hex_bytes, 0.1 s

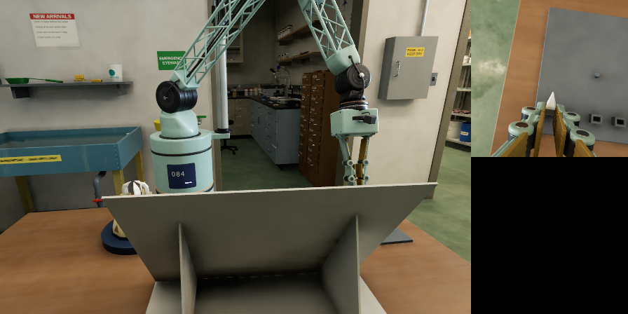R 382 339 767, 2 95 -30, -99 -1 -10, 13. Camera 399, -1 29 96, 100 2 0

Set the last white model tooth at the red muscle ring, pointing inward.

8198027C4800800800FFF
